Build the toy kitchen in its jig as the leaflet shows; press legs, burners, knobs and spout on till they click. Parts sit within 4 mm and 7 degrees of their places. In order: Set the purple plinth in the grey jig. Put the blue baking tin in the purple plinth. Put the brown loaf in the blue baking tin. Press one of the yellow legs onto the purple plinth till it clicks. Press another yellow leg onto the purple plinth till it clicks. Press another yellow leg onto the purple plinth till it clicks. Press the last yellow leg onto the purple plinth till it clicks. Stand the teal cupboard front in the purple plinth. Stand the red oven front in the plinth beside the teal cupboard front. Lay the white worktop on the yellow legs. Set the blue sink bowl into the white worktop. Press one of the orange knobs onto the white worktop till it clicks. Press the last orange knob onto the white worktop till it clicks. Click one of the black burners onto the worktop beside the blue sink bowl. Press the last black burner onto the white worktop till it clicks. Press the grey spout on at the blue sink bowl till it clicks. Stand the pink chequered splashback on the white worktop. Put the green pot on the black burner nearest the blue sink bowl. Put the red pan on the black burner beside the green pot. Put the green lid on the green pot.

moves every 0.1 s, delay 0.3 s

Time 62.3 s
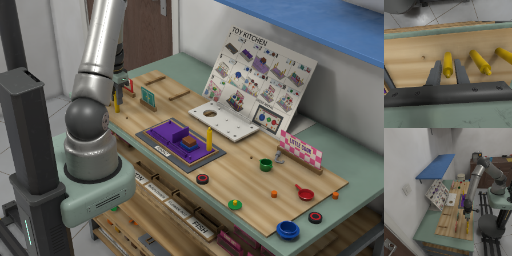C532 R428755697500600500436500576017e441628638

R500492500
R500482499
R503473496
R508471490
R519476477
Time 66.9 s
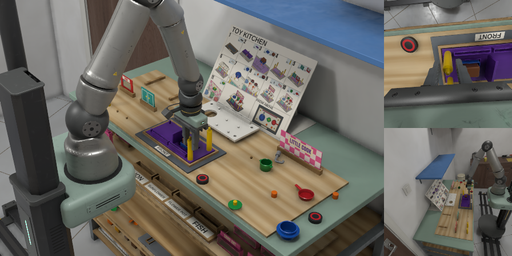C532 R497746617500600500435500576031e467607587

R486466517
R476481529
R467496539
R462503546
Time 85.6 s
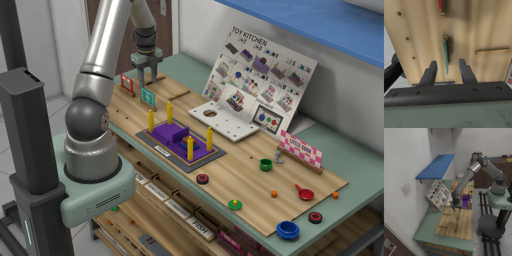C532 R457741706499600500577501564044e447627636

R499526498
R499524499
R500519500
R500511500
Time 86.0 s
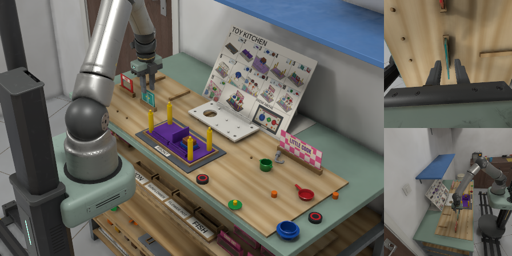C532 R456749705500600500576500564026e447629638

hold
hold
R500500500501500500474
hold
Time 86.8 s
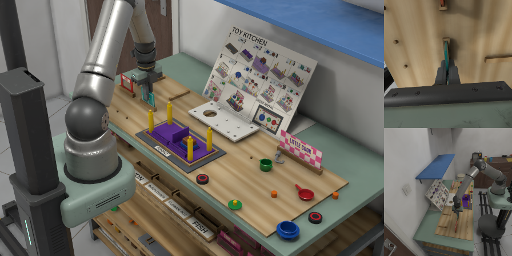C532 R456756705500600500576500565003e447633642

R500491500
R500480500
R500471499
R501467495
R505466480
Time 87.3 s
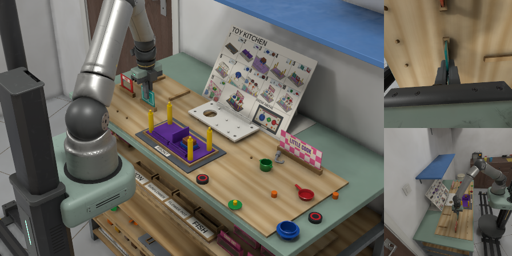C532 R456752705500600501576499565003e446631640

R509468464
R512472452e504469458
R513476446
R514478443
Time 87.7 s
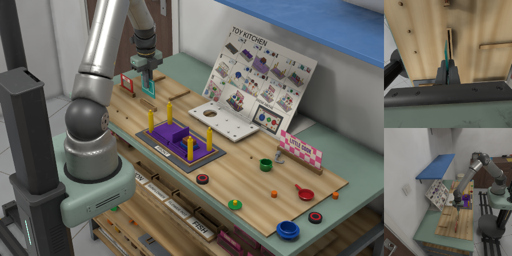C532 R458739699500600501576499565003e446623633

R514479443
R514482442
R514485443
R513492445499500501500
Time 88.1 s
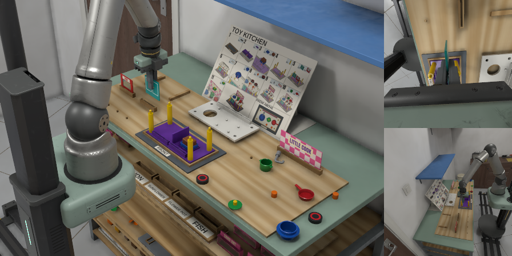C532 R465727672500600501576499565003e445607608

R512501452
R508518471
R503533490
R501541499
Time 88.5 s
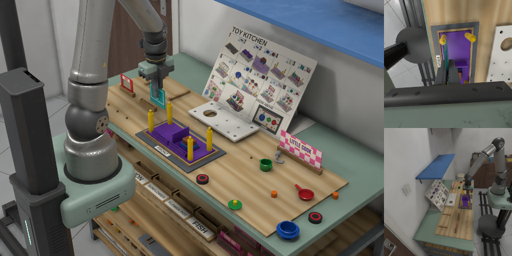C532 R470724648499600501576500565003e441601591

R500540499
R500533500
R500523500
R499512500
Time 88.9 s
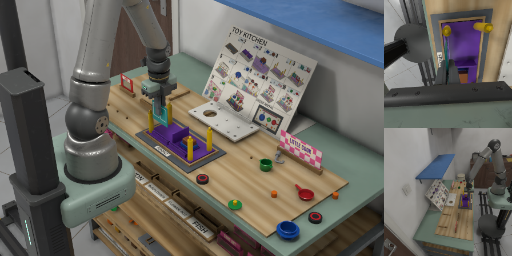C532 R471740645499600500576501565003e448605602

hold
hold
hold
R501503499
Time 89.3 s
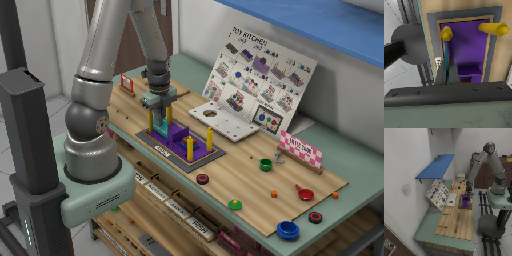C532 R471747645499600500576500565003e451608607

R501507498
R501509498
R500509499
R500508500500501499500
R500508500
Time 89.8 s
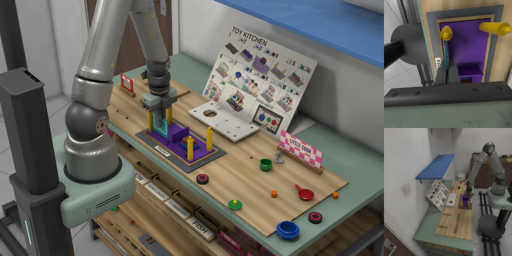C532 R471749645499600500576500565003e453609609

R500505500500500500500
hold
hold
R500500500500500500510
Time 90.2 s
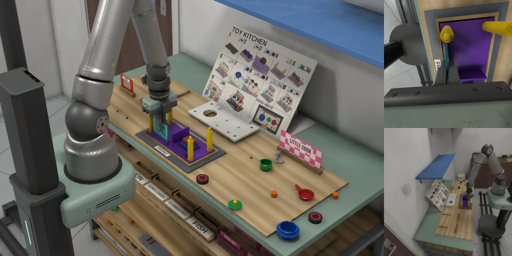C532 R471752644500600500577500564003e454611611

R500500500500500500506
hold
hold
R500500500500500500509
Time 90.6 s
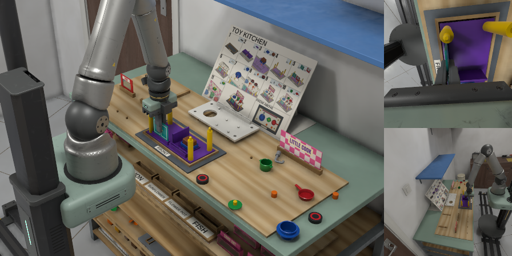C532 R471752644500600500577500564013e454611611

hold
hold
hold
R500498500
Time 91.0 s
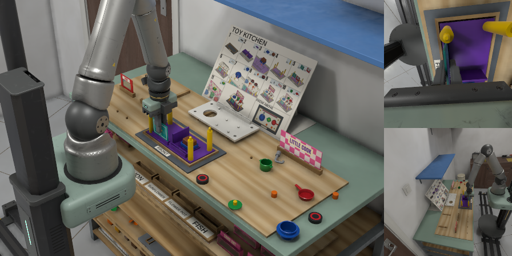C532 R471752644500600500577500564016e454611611

R500491500
R499481501500500500527
R499470502
R498463506
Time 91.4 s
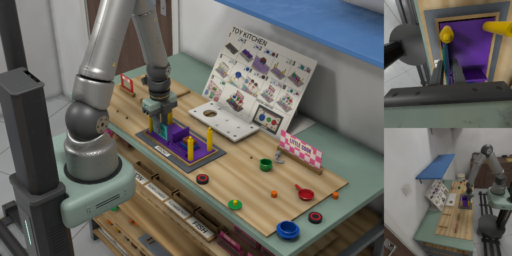C532 R471751644500600500577500564016e453610610

R492468519
R485479534
R481490547e498506518
R478498554e501512529
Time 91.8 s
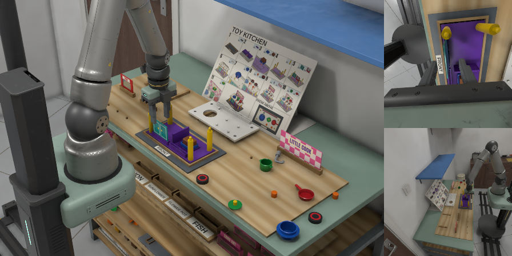C532 R470738647500600501577500564043e446604601

R477503557e499516535
R475506557e497519537
R476507556e496521537
R477507556
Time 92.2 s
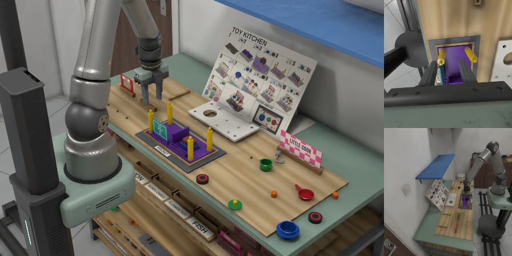C532 R463734665500600500577500564043e445607608

R477507557
R476507557
R476507556
R477506555
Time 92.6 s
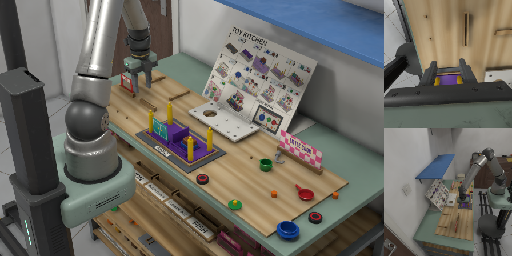C532 R452737690500600500577500564043e443616625

R479506552
R481506547
R486505535
R491503523
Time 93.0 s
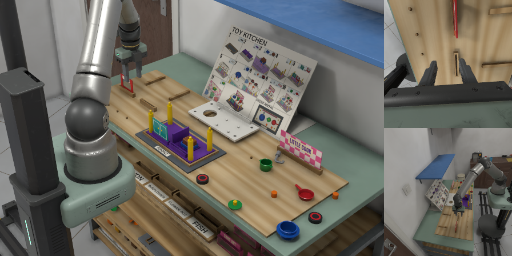C532 R441739715500600499577500564043e438630641

R496501511
hold
R500500500500500500500
hold
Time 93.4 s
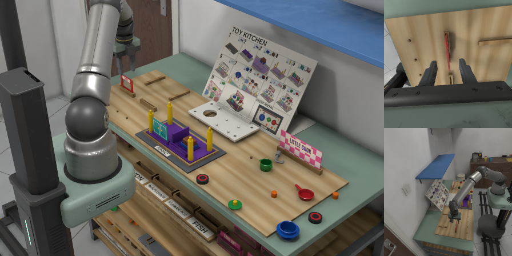C532 R434742731500600500577500564043e434642651

hold
R500508499500500500482e504503501
R500517499
R500524499
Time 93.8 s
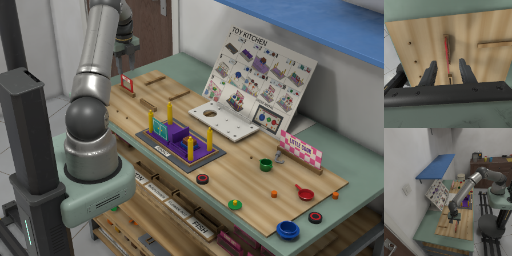C532 R434742732500600500577500564043e434643651

R499526500501500500500
R500524500
R500518500
R500510499
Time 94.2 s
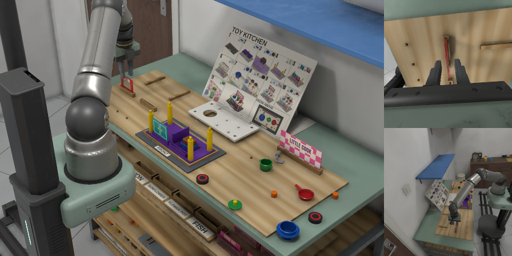C532 R434748732500600499577500564025e435646653

R500503500
R500500500
R500500500500500500474
hold
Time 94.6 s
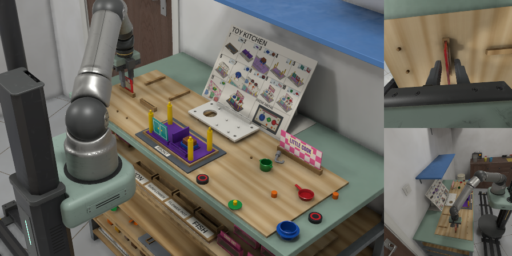C532 R434756732500600500577500564025e435650655

hold
hold
hold
hold
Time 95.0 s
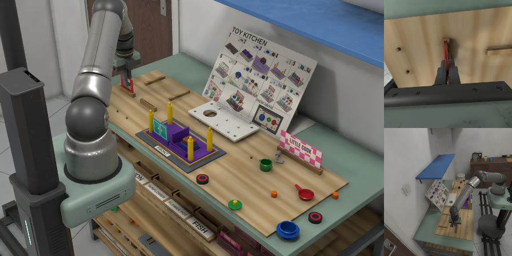C532 R434756732500600500577500564003e435650655

R500491500
R500480500
R501471498
R504469493
R511471478
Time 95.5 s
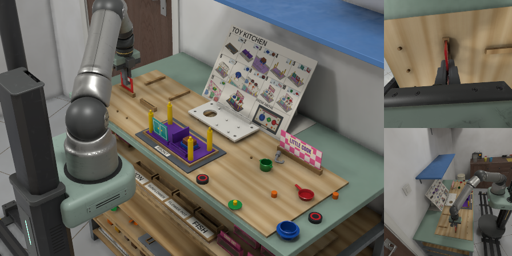C532 R434752732500600500577500564003e434647653

R519476461
R525482451
R526486447e515464465
R527488445e515467464
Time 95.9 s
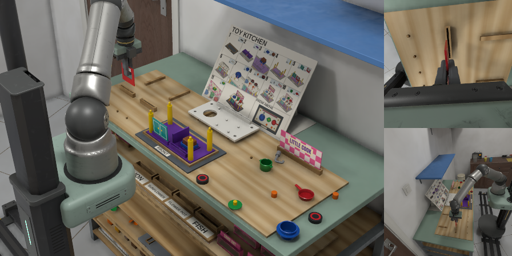C532 R439740722500600501577499564003e437634644

R527489445
R527489445
R527489445
R527488445
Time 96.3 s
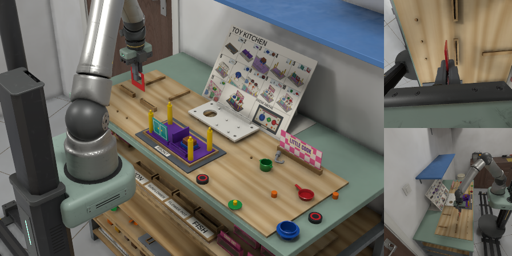C532 R451734698500600501577499564003e442618628

R527488446
R527489445
R527490445
R527491445
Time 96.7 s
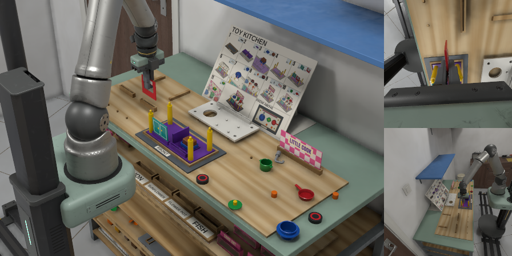C532 R463729674500600501577499564003e444608610

R528494446499500500500
R528497445
R527501447
R522514453
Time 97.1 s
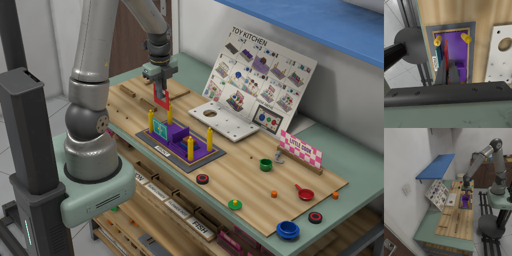C532 R475725649500600501577500564003e443602594

R518528463499500500500
R511537480
R504539494
R500533500
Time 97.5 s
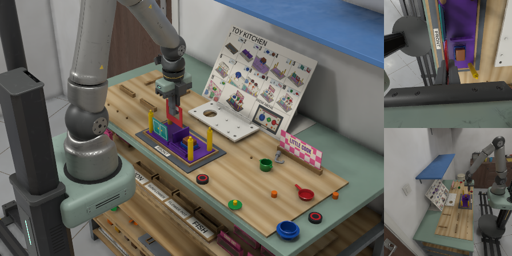C532 R484729630500600501577500564003e444600588

R499524500
R499512500
hold
R500500500
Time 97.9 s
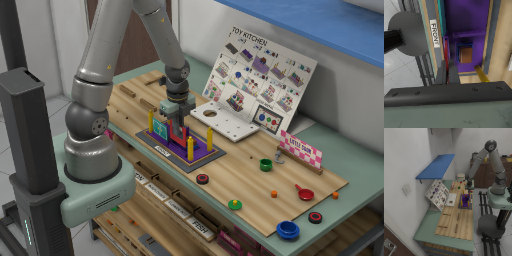C532 R486746627500600500577500564003e456606599

hold
hold
hold
R500503500
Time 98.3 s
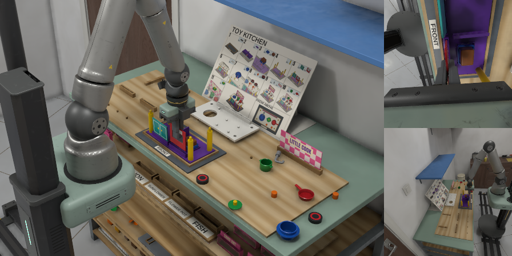C532 R486747627500600500577500564003e457607599

R500507500
R500509500
R500509499
R500509500
R500508500
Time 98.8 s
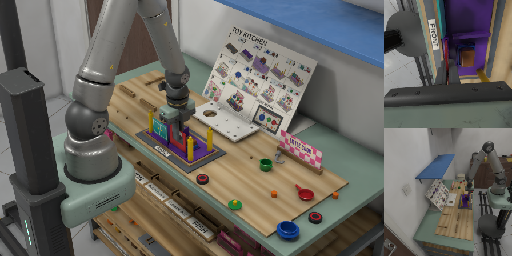C532 R486749627500600500577500564003e459608601

R500504500
hold
hold
R500500500500500500510
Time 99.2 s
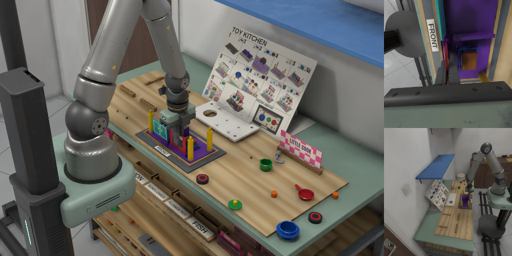C532 R486752627500600500577500564003e461610603

R500500500500500500506
hold
hold
R500500500500500500509
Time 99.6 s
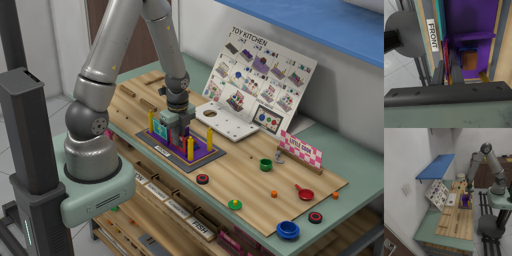C532 R486752627500600500577500564011e461610603

hold
hold
hold
R500496500
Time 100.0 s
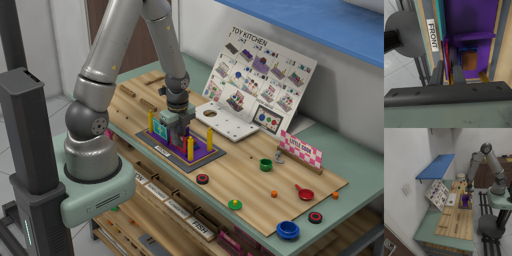C532 R486752627500600500577500564016e461610603

R500487500
R500477500
R500470500
R505472506500500500527e485490481
R513482516
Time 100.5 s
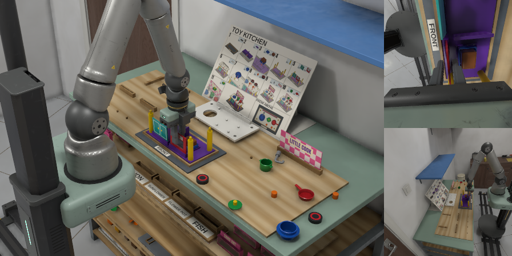C532 R486750627500600500577500564016e459608601

R524494527
R533502538
R538508543
R538511545
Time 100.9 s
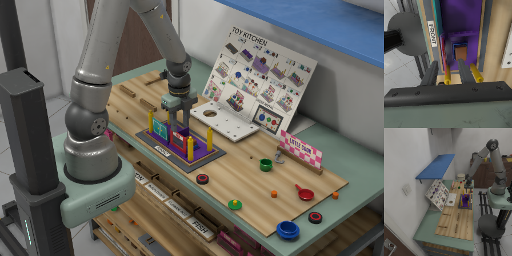C532 R490738631500600500577500564043e455606597

R538512545
R539512545
R540512545
R539512545
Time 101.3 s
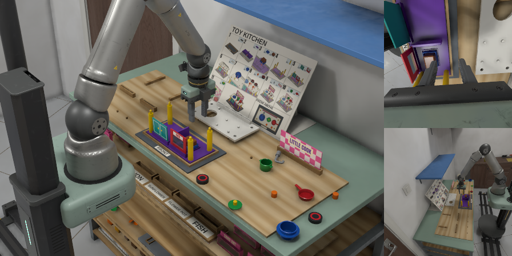C532 R505741648499600500577501564043e464613607

R537511543501499499500
R535511540e522536521
R529509533e518532516
R521506523e512524512
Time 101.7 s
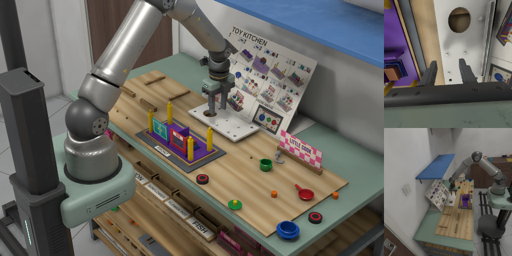C532 R524747671499600499577501564043e477632623

R511503514e506514507
Re502505502
R501501501
hold
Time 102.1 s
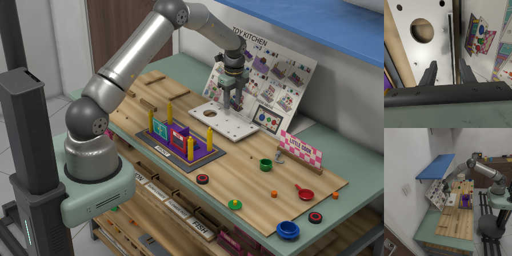C532 R535750684500600500576500565043e483643629

R500500500
R500505499500501500485
R500513498
R500520498500501500500
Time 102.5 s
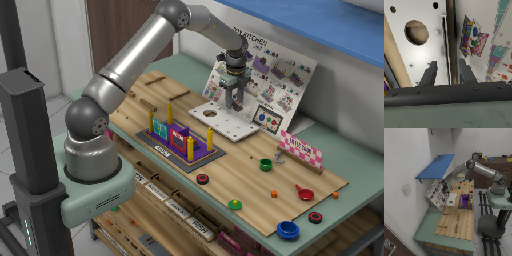C532 R536751684500600500576500565043e483643629

R500521498
R500516499
R500508500
hold
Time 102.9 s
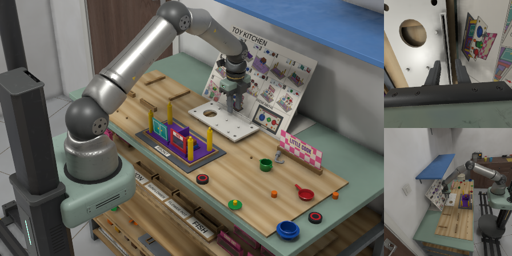C532 R536758684500600500577500564028e485647630

hold
R500500500500500500471
hold
hold
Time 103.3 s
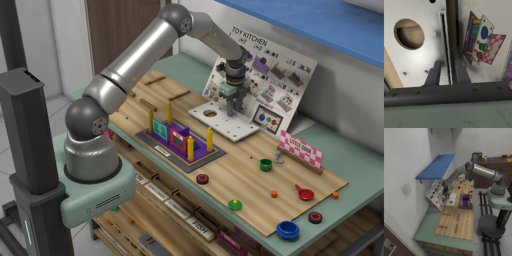C532 R536760684500600500577500564028e485648631

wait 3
R500491500
R500481499
R496468496
R490459492
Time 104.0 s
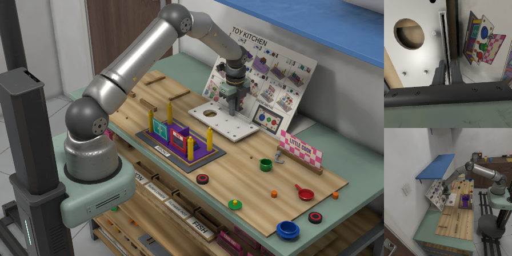C532 R536760684500600500577500564010e485647630

R480456484
R470460475
R463468469
R459476466
